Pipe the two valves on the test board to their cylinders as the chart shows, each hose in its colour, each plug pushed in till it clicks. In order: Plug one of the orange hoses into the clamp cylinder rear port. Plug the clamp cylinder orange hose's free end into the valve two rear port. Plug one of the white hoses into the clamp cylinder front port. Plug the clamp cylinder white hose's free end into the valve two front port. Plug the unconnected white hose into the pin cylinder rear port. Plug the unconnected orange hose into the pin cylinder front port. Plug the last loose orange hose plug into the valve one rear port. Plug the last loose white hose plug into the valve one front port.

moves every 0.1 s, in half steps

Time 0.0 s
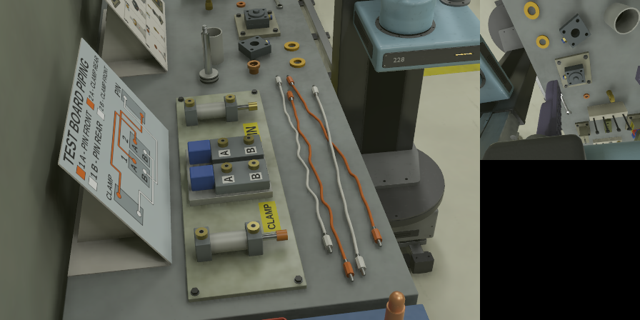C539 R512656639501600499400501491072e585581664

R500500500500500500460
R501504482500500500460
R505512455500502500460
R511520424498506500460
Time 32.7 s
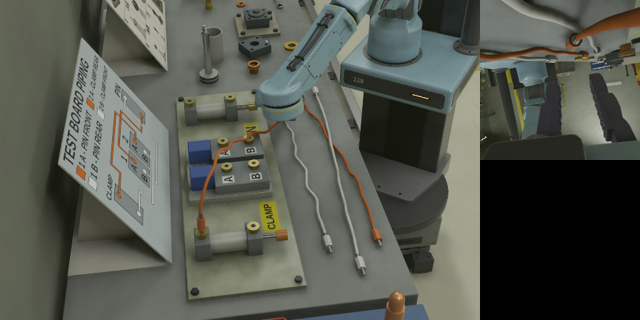C539 R525715566520559578403500525029e564653582

R499516504
hold
hold
R500500500
R500502502500500500493
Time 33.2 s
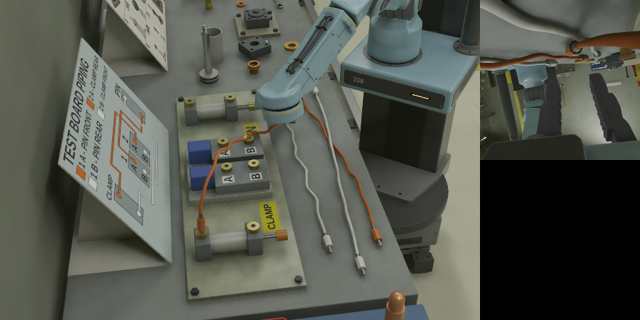C539 R525717566520559578403500525029e564653582

R503506518
R506512538
R508518551500504500500
R508526553500506500500e506478511
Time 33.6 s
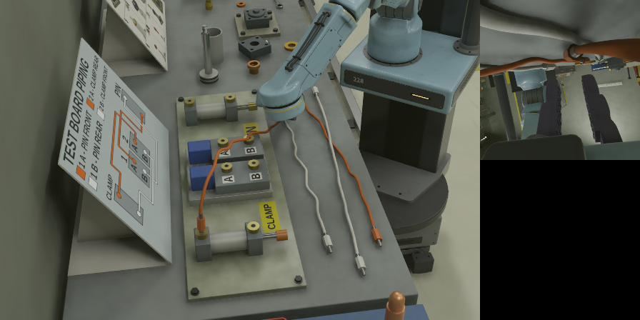C539 R526719574521559578404500526022e564649584

R506530538500504500500
R502528516500502500500
R501522504
R500514502
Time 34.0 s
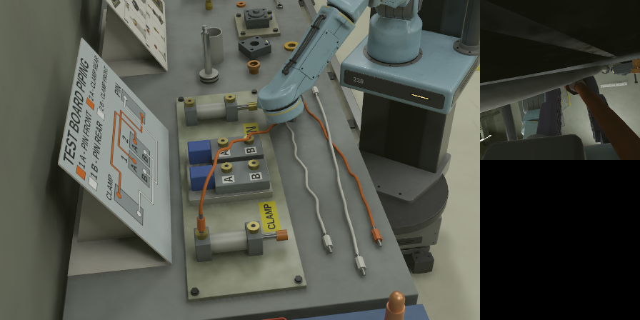C539 R527725579523558578404500529022e564649584

R500506500
hold
hold
R500500498500500500529
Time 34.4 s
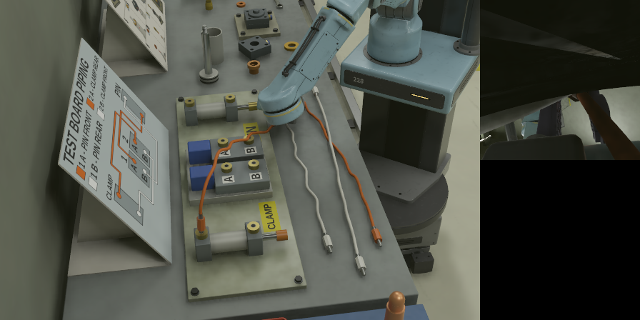C539 R527726579523559578404500528022e564649584

R497500496
R497502492
R494502489
hold
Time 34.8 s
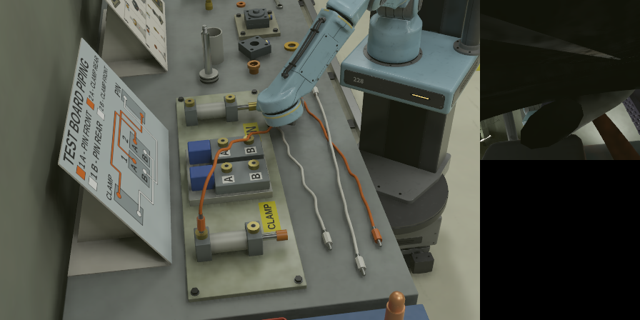C539 R526726577523559578404500528051e564651583

R498500498
hold
hold
R500500498500500500471
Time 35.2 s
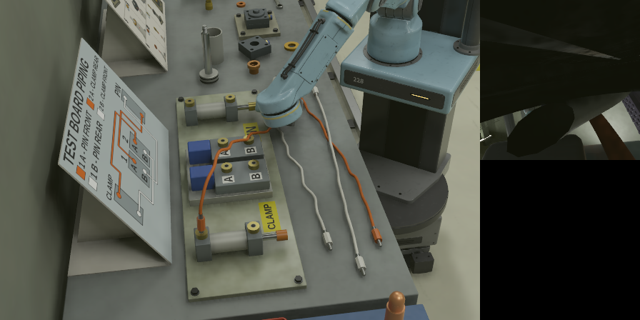C539 R526726577523558578404500528051e563651583

R497500494500502500500
R496500488500504500500
R494500485498506500500
R493502483500506500500
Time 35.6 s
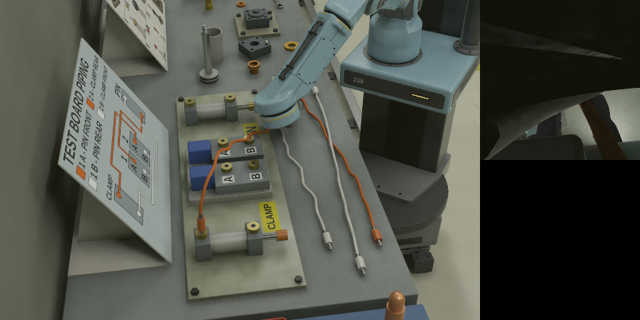C539 R525726575525559577405500531022e562653583

R492502485
R494502489500500500500
R497502490
hold
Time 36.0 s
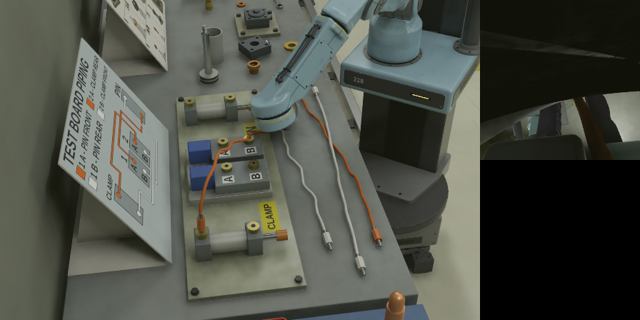C539 R524726572526558577405500532022e561655582

hold
hold
hold
hold
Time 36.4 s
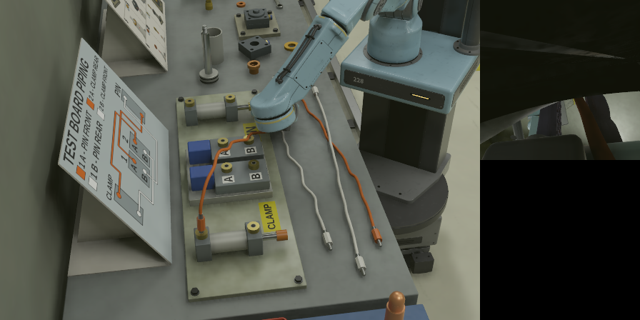C539 R524726572526558577405500532022e561656582

R500500498500500500478
R497498496
R500486498
R502472498
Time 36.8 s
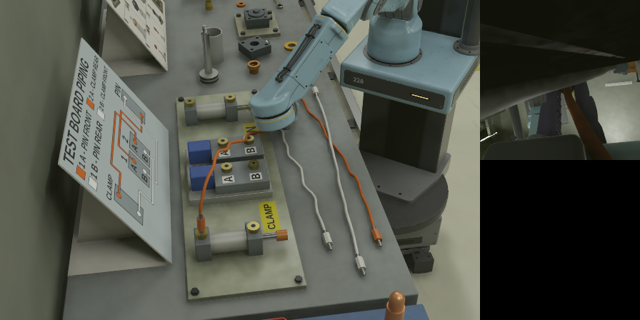C539 R524724572526558577405500532013e561655582

R504454485498500500500
R505440467496500503500
R511430448488504512500
R510432432479510523500
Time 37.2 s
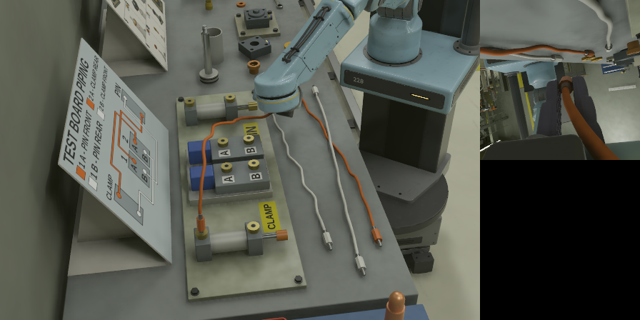C539 R525711563523565572406496534012e563651584

R508442430474516530500
R508452430471520535500
R506458432471522535500
R504460431468524533500
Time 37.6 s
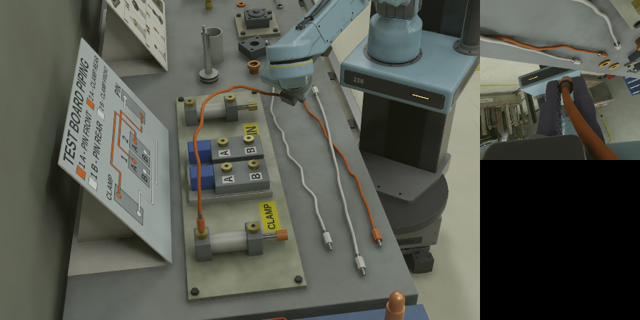C539 R527700548514583553416482550012e568646584

R502466431468526531500
R501466427468526529500
R501468425468528527500
R499472425465528525500
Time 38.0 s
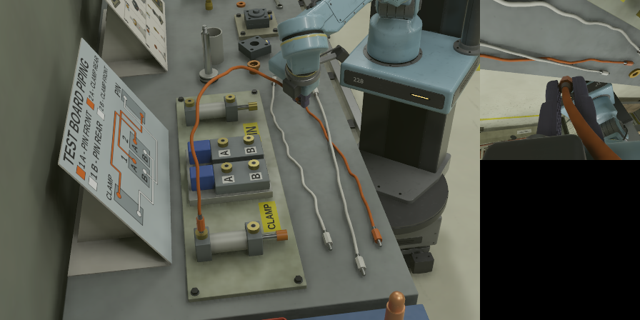C539 R527693532504595530433480571012e570646584

R497472426463528526500
R493474426465528523500
R491476427462530520500
R488480429460530518500
